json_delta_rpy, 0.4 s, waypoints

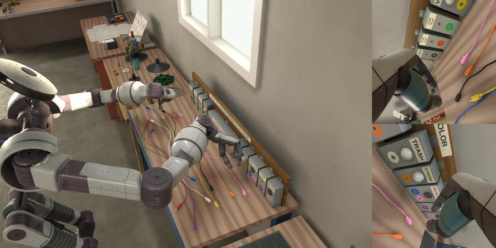R 894 -271 141, -3 -67 -74, 100 -6 2, 10, tips 21 36 153, 23 79 155, 9 54 93. L 756 424 131, -13 63 -76, -98 -20 0, 10, tips 21 -36 154, 24 -79 155, 9 -55 93. Base. Camera 375 -1187 1194, 24 76 -61, 93 -35 -7

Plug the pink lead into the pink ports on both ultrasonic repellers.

{"right": {"position": {"x": 21.5, "y": -77.9, "z": -97.2}, "rotation": {"roll": -9.0, "pitch": 0.0, "yaw": -0.8}, "thumb": {"thumb_x": 0.1, "thumb_y": 0.1, "thumb_z": 0.0}, "index": {"index_x": -0.4, "index_y": 0.4, "index_z": 0.0}, "middle": {"middle_x": 0.0, "middle_y": -0.1, "middle_z": 0.2}}, "left": {"position": {"x": 94.1, "y": -27.4, "z": -73.7}, "rotation": {"roll": 11.1, "pitch": 0.5, "yaw": 2.7}, "grip": 0.09, "thumb": {"thumb_x": -0.1, "thumb_y": 0.0, "thumb_z": 0.0}, "index": {"index_x": 0.0, "index_y": -0.3, "index_z": 0.1}, "middle": {"middle_x": 0.0, "middle_y": -0.1, "middle_z": -0.1}}, "base": {"forward": 0.2, "left": -0.1, "turn_left": 0.0}}
